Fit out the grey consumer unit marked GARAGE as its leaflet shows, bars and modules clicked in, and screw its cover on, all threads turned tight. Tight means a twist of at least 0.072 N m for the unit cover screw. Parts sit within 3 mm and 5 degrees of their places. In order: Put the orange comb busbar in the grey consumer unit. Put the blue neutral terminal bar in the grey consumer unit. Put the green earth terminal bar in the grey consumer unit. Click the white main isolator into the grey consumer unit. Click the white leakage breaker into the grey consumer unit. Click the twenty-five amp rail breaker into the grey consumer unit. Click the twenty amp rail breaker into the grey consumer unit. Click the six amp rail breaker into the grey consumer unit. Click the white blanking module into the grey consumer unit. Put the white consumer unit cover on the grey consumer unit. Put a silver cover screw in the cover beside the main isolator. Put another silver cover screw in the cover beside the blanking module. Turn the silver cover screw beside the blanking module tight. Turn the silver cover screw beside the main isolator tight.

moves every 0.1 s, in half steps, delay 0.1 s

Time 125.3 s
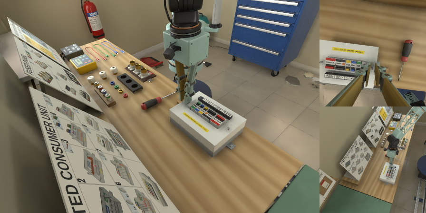C543 R512609378500600500441500581015e520448468

R500502500
hold
R498502501
hold
R500500500
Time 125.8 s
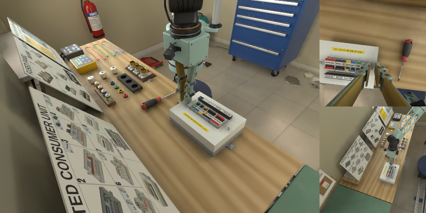C543 R512609378500600500441500581015e520449468

hold
R500504500
R500512500
R500514503500518500493
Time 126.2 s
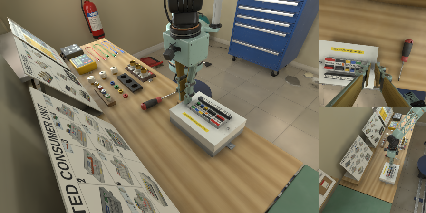C543 R512610378500600500441500581015e520449467

R498508504500550500500
R498500504500574500500
R498500504500582500500
R499500508500582500500
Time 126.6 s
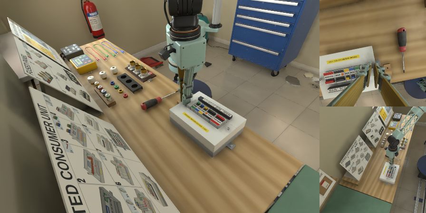C543 R511611378500600500484500599008e520449467

R499500508500582500497
R501500507502582499500
R501500507503580500500
R502500506503580500500
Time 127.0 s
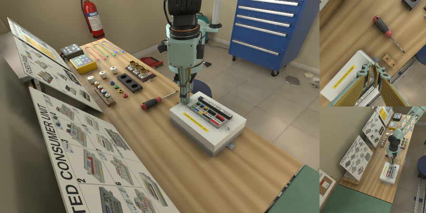C543 R512611380501600499537500593008e520448468

R503500507500582500500
R505500506502582499500
R504500505502582499500
R504498505502582499500
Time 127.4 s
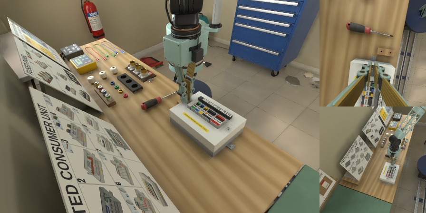C543 R512611381500600499583500555008e520448469

R505498503502582499500
R505498503502582499500
R507498502502580499500
R506498501502580499500
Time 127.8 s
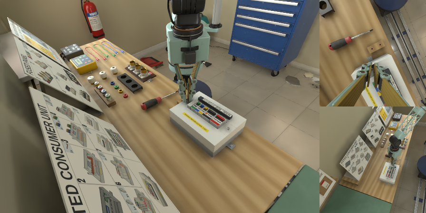C543 R514611381500600499599500490008e521448469

R506498501502582499500
R504498499500582500500
R504498499500582500500
R504498499499562498505
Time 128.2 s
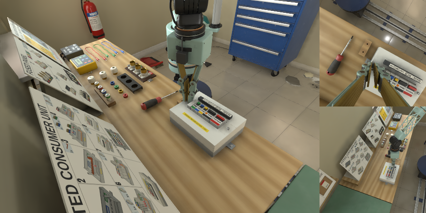C543 R515612381499600500580500440008e522448468

R500498503499500498500
R497498505500444500500
R495500504500420500500
R494502502502416499500
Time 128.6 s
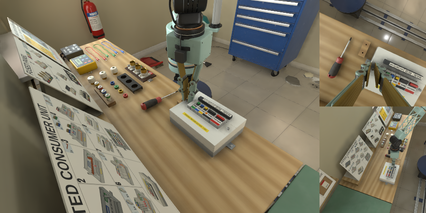C543 R514611381500600499589500454013e522447469

R494500502502416499500
R494500499500418500500
R494500499498420501500
R493500501500418500500
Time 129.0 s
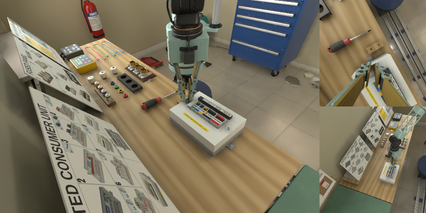C543 R513611381500600500600500507013e521447469

R494500499500418500500
R495500497500418500500
R495500497500418500500
R493500495500418500500
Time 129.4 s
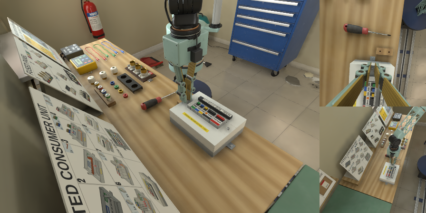C543 R512611381501600500578500563013e520448469

R495500494498420501500
R498500494498420501500
R499500496500418500500
R498500494500418500500
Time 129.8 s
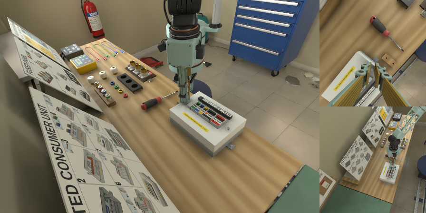C543 R511611380501600500528500596013e520448468

R499500493500418500500
R501500494500418500500
R502500493498418501500
R502500493498426501494
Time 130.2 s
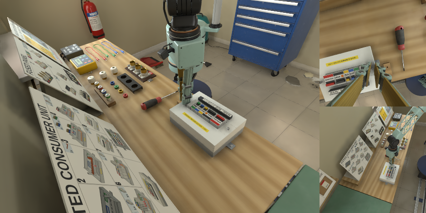C543 R511611378501600500467500594013e520449467

R502500499500480500500
R500500503500544500500
R498498504500578500500
R498498507500582500500
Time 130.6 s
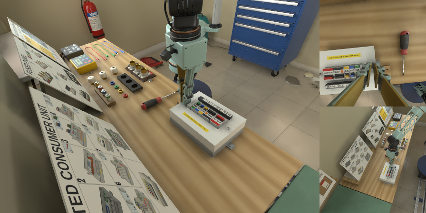C543 R511612378500600500475500597008e520449467

R498498507500582500500
R499498508500582500497
R501498507502582499500
R501498507502582499500
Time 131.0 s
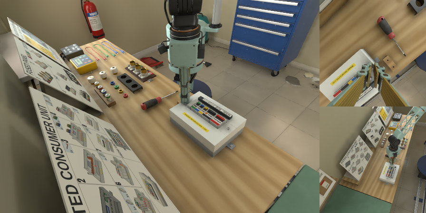C543 R512612379500600499528501596008e520448468

R502498506503582500500
R503498507503582500500
R505498506502582499500
R504498505502582499500
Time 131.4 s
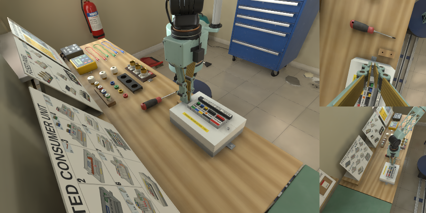C543 R512612380500600499578501562008e521448468

R504498505502580499500
R505498503502580499500
R505498503500582500500
R507498502500582500500
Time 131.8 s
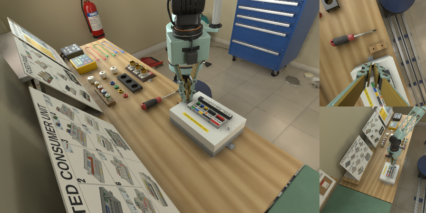C543 R513612381500600500600500507008e521448468

R506498501500582497500
R506498501500582497500
R504498499502582499500
R504498499500580500500
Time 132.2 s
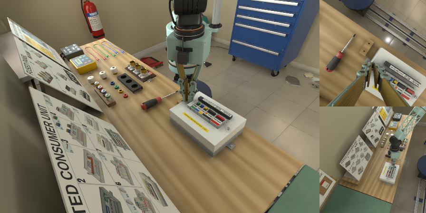C543 R515612381500600500585500448008e522448468

R504498499500560500500
R501498502500528500500
hold
hold
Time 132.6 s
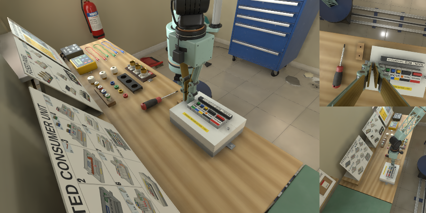C543 R515612380499600500561500421008e523448468

R498498504502464499505
R495498507502430499500
R495498507500416500500
R495498504500416500500
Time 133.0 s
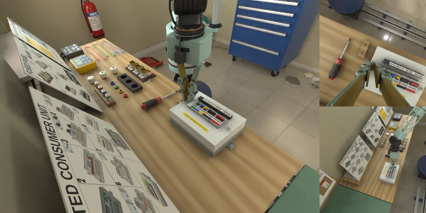C543 R514611381500600500587500452013e522448469

R494500502500418500500
R493502501500418500500
R494500499500418500500
R494500499500418500500
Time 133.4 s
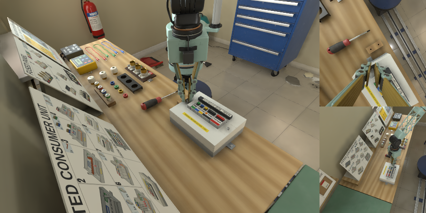C543 R513611381500600500599500511013e521447469

R494500499500418500500
R493500498500418500500
R495500497501418502500
R495500497500420500500
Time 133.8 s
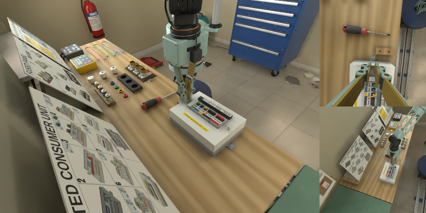C543 R512611381501600500580500561013e520448469

R498500494500420500500
R495500494500418500500
R498500494498418501500
R498500494498420501500
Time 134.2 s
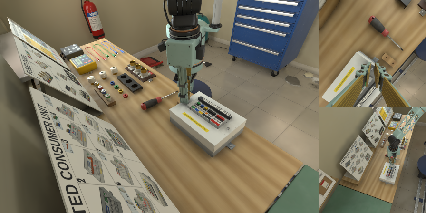C543 R511611380500600500530499595013e520449468

R501500494500420500500
R501500494500418500500
R501500494500418500500
R502498493500420500494
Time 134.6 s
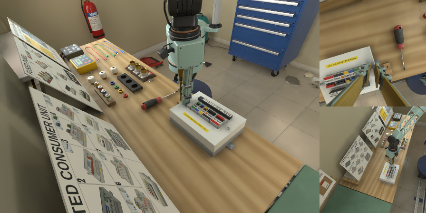C543 R511611379500600500470500595013e520449467

R502500496500468500500
R501500502500532500500
R499500506500572500500
R498500507500584500500
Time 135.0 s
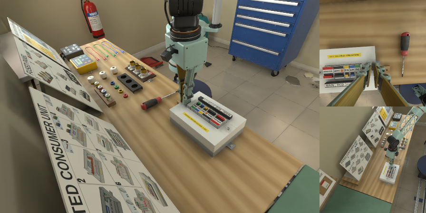C543 R511611378500600500463500593008e520450466

R499500508500586500500
R499500508500584500497
R501500507500582500500
R502500506502582499500
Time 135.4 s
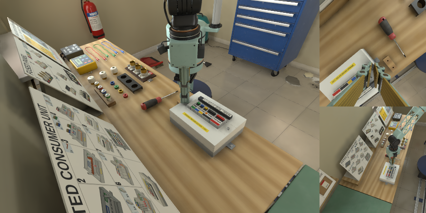C543 R511612380500600499532501595008e520448468

R503500507502582499500
R502500506502582499500
R505500506503582500500
R504500505502582499500
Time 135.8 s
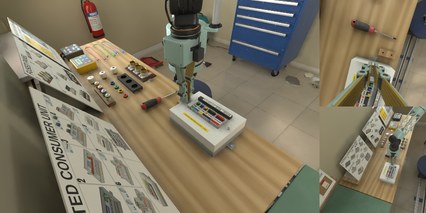C543 R512612381500600499581501559007e521448469

R505500503502580499500
R505500503502580499500
R507500502502582499500
R506500501500582500500
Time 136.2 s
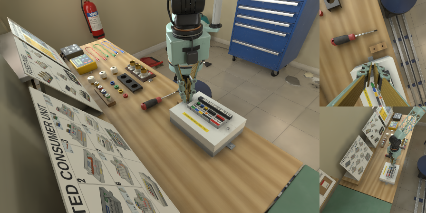C543 R513612381500600500600500502007e521448469

R506500501500582500500
R506498501500580497500
R504498499500582497500
R504498499500582500500
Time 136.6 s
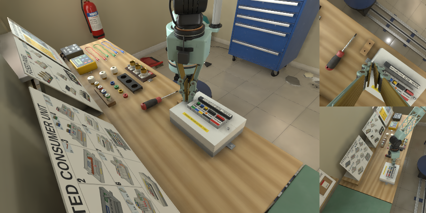C543 R515612381500600500587500451007e522448469

R503500500500550500505
R500500503500486500500
R495500507502436499500
R495500504502418499500
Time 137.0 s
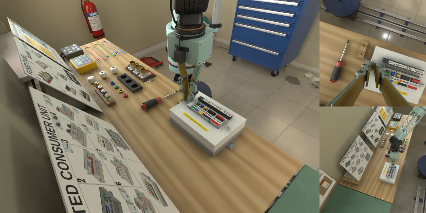C543 R515611381499600500578500437013e522448468

R493500501500416500500
R494500502500418500500
R494500502500418500500
R494500499500418500500
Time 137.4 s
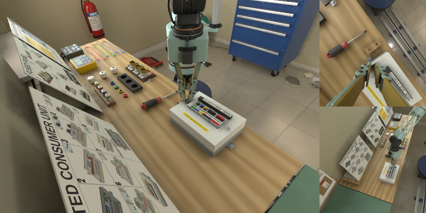C543 R513611381500600500600500502013e521447469

R494500499500418500500
R493502498500418500500
R495500497500420500500
R496500495500418500500
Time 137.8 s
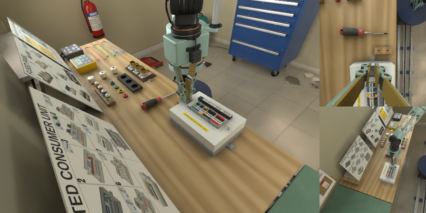C543 R512612381500600500581500559013e520448469

R496500495500418500500
R495500494500418500500
R495500494500418500500
R498500494500418500500
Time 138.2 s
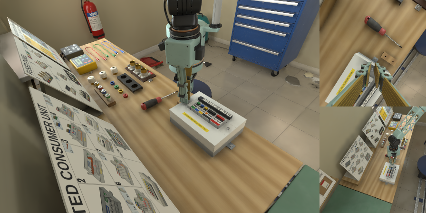C543 R511611380500600500539500592013e520448468

R501500494500420500500
R501500494500420500500
R501500494498418501500
R501500494498418501500
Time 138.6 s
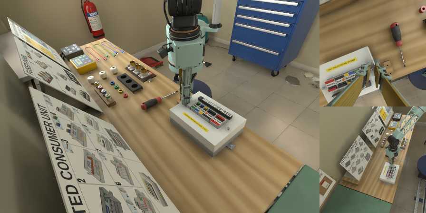C543 R511612379500600501480500598013e520449467

R502498496500434500494
R500500497500492500500
R500500503500552500500
R498500507500580500500
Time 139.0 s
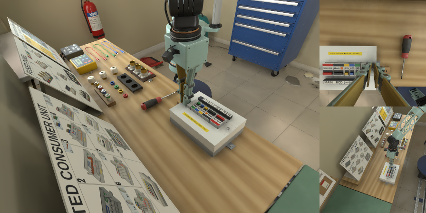C543 R512612378500600500462500593008e520450467

R498498507500584500500
R499498508500584500500
R499500508500584500500
R501500507502584499500
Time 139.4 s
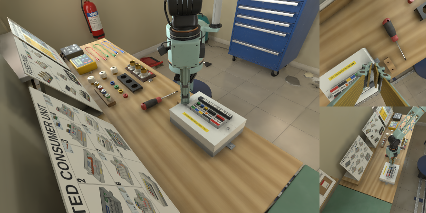C543 R511612379500600499516501599008e520449468

R502500506502582499500
R502500506503582500500
R503500507503582500500
R505500506502582499500
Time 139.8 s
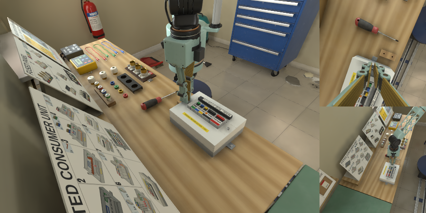C543 R512612380500600499575501566008e521448468

R504500505502580499500
R505500503502580499500
R505500503502582499500
R507500502500582500500
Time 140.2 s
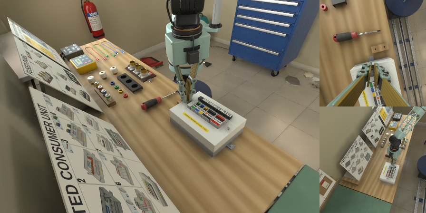C543 R513612381500600499599500511008e521448469

R506500501502582499500
R506498501502582499500
R504498499502580499500
R504500499500580500500
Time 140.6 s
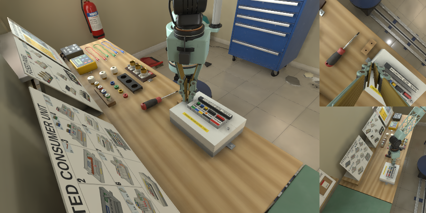C543 R514612381500600500591500459008e522448468

R504500499499580498500
R504500499499554498500
R501498502500522500500
hold
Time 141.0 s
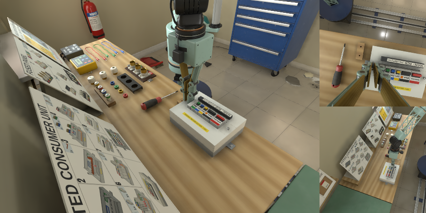C543 R515612380500600499562500421008e522448468

hold
R498500504502464499505
R495500507502430499500
R494500505500416500500
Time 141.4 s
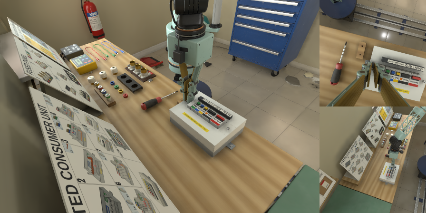C543 R515612381500600500579499438010e522448468

R494500505501416502500
R494502502501416502500
R494500502500418500500
R494500499500418500500
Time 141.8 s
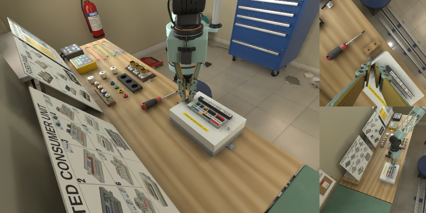C543 R514612381500600500599500488013e521448469

R494500499500418500500
R493502498500418500500
R493500498500418500500
R495500497500420500500
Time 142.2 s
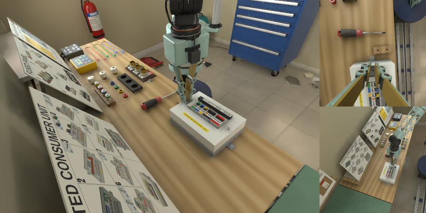C543 R512612381501600500584500554013e520448468

R496500495500420500500
R496500495500418500500
R496500495498418501500
R498498494498418501500
